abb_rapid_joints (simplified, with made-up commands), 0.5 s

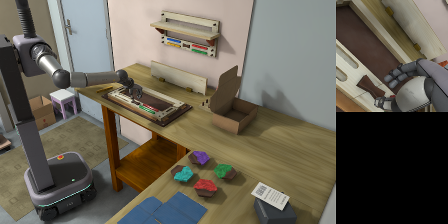R joints 127 96 45 93 -86 -45 -15, 460 -464 950, 1 0 -100, 98 18 0, 29, tips 13 19 105, 20 61 106, 6 59 105, -8 33 54. Torso joints 826. Base. Camera -203 -1715 1728, 49 69 -53, 82 -58 1
MoveAbsJ [126.6,95.8,45.0,93.5,-86.3,-45.1,-14.9], v10, fine, tool0;
g_MoveTo 28.6;
Set_thumb [12.9,18.7,105.1];
Set_index [20.4,60.8,106.0];
Set_middle [5.8,59.0,105.5];
Set_ring [-8.1,33.1,54.1];
Set_torso [825.6];
Set_base [0.0,0.0,0.0];

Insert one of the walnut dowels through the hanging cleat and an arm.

MoveAbsJ [126.9,102.8,53.8,97.8,-117.5,-56.2,30.6], v150, fine, tool0;
g_MoveTo 37.6;
Set_thumb [13.0,13.9,104.7];
Set_index [20.0,64.5,105.4];
Set_middle [4.9,64.3,105.2];
Set_ring [-8.1,33.4,55.5];
Set_base [-0.2,0.1,0.0];
